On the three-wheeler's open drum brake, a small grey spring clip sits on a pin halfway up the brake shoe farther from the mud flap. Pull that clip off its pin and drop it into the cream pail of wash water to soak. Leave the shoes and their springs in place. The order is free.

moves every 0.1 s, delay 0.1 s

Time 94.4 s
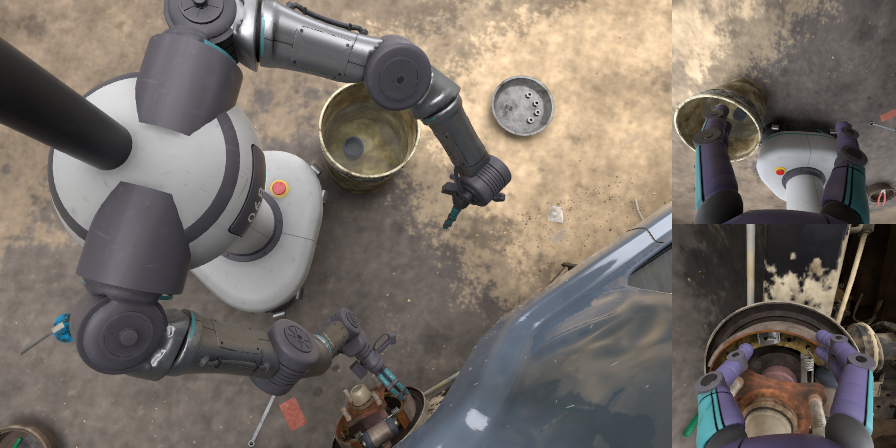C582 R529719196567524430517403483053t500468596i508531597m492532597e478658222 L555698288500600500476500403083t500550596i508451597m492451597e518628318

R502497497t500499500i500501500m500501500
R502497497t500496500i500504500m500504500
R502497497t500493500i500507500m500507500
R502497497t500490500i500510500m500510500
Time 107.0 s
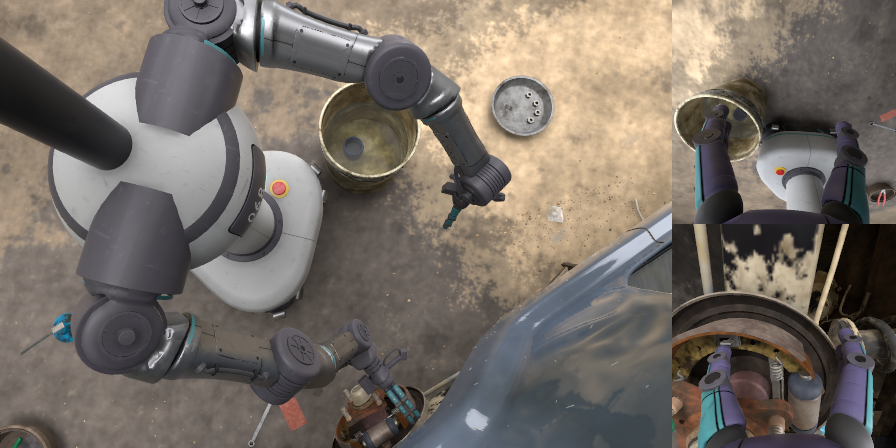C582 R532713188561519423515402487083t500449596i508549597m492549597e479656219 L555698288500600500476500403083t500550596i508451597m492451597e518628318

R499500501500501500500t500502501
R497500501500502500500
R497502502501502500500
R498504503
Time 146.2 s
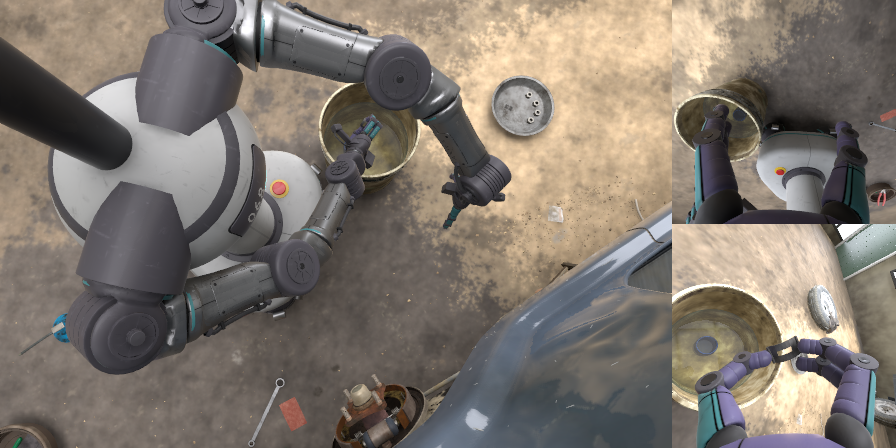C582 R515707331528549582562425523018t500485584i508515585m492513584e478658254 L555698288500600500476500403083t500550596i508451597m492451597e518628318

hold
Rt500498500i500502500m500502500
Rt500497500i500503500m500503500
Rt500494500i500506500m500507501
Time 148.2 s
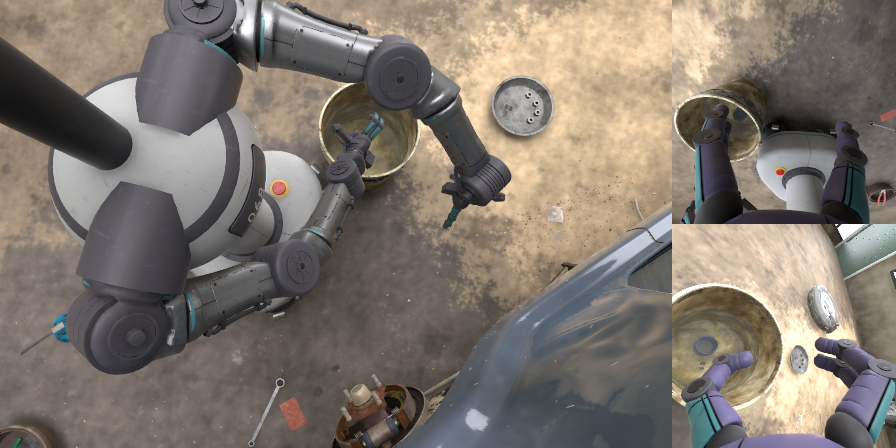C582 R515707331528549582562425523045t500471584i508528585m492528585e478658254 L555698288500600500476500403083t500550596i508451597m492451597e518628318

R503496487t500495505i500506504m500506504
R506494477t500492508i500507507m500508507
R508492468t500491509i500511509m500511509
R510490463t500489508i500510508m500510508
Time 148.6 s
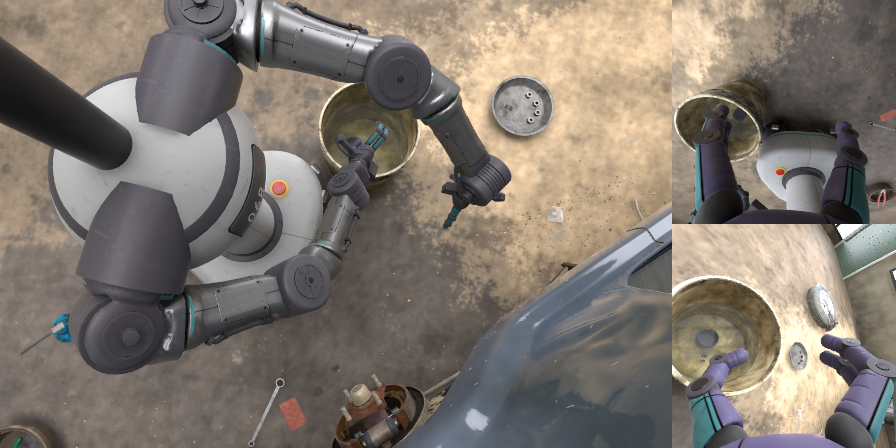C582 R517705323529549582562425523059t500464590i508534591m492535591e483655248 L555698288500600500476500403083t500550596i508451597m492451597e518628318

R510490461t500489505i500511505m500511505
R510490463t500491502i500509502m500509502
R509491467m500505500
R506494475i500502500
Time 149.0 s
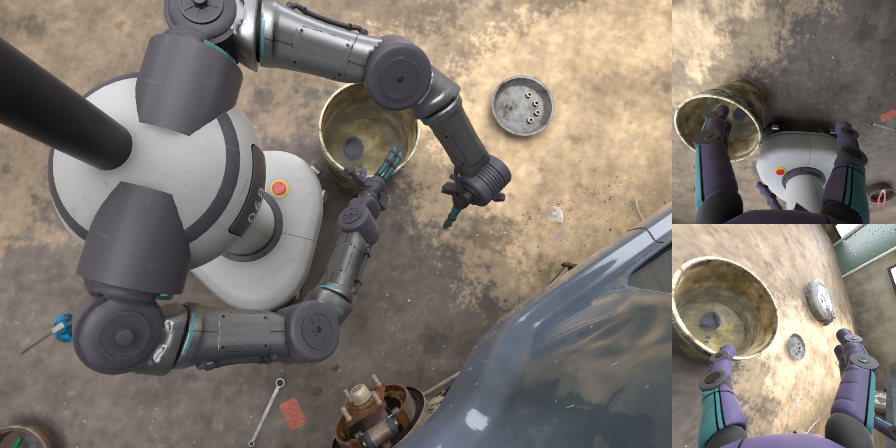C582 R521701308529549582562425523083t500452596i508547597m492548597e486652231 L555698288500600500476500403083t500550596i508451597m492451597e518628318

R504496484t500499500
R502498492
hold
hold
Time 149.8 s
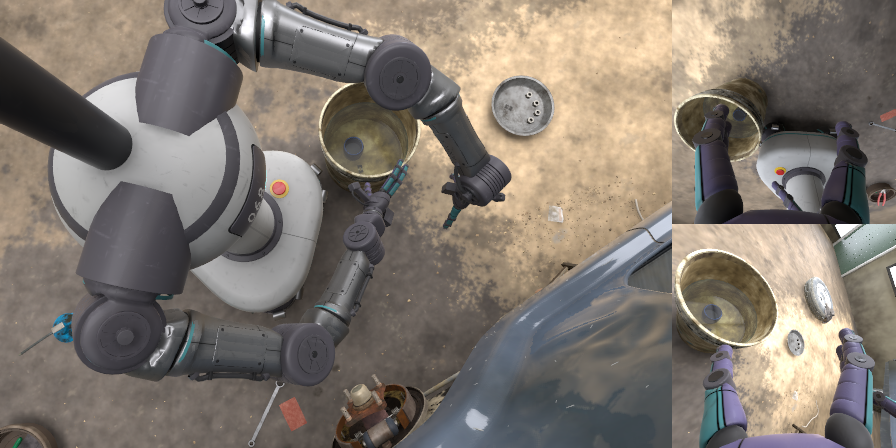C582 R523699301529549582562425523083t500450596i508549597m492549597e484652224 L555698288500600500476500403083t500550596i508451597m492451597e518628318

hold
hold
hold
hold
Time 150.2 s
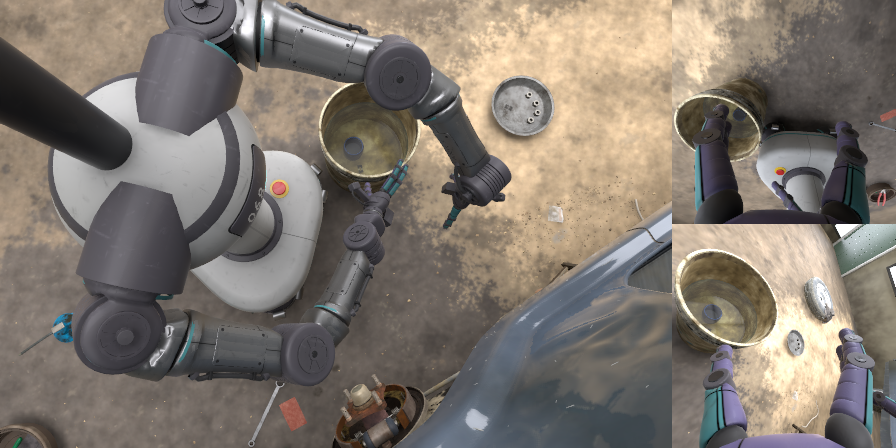C582 R523699301528549582562425523083t500450596i508549597m492549597e484652224 L555698288500600500476500403083t500550596i508451597m492451597e518628318

hold
hold
hold
hold
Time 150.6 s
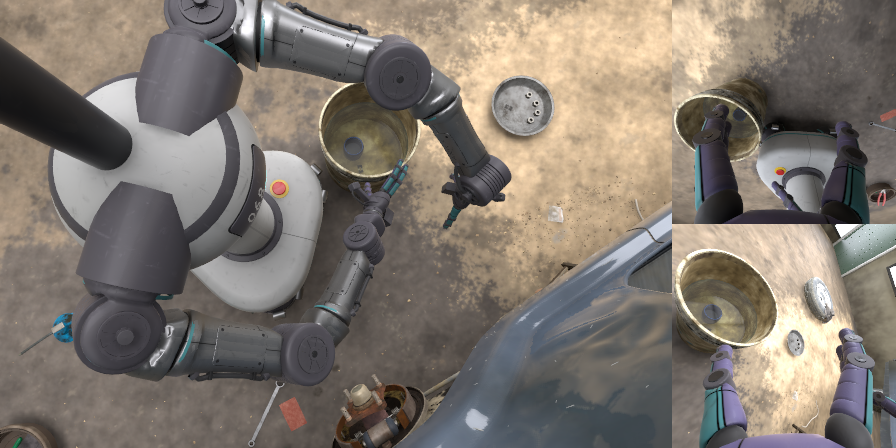C582 R523699301528549582562425523083t500450596i508549597m492549597e484652224 L555698288500600500476500403083t500550596i508451597m492451597e518628318

hold
hold
hold
hold
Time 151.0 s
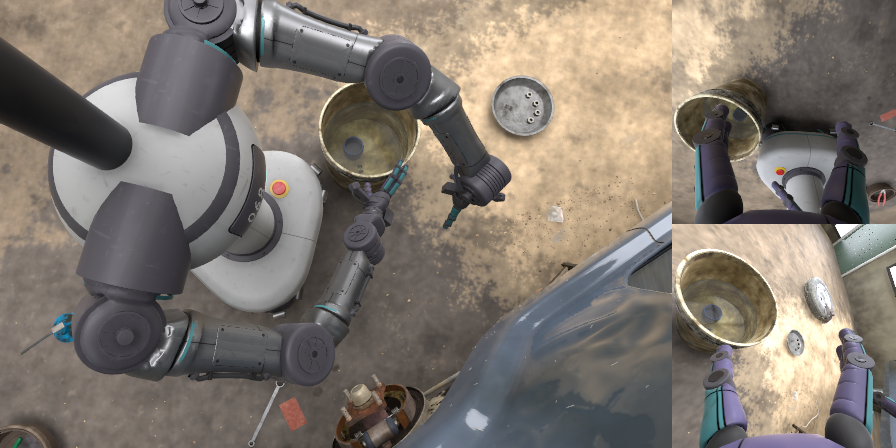C582 R523699301528549582562425523083t500450596i508549597m492549597e484652224 L555698288500600500476500403083t500550596i508451597m492451597e518628318

done
